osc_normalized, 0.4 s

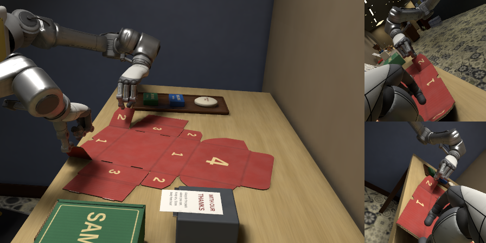R 530 -160 59, 0 23 -97, 0 97 23, 11, tips 17 33 120, 18 73 124, 7 47 80, -11 44 71. L 527 153 59, 1 -22 -97, -2 97 -22, 18, tips 16 -26 122, 18 -73 124, 7 -47 80, -11 -43 72. Base. Camera 1028 -963 473, -25 90 -35, 96 29 6

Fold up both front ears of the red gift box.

[0.000, 0.277, 0.082, 0.199, 0.004, -0.001, 0.96, -0.007, -0.028, 0.016, 0.000, 0.000, 0.000, 0.000, 0.000, 0.000, 0.000, 0.000, 0.000, 0.004, -0.279, 0.081, -0.195, -0.001, 0.000, 1.00, 0.001, -0.002, -0.002, 0.000, 0.000, 0.000, 0.000, 0.000, 0.000, 0.000, 0.000, 0.000, 0.000, 0.000, 0.000]
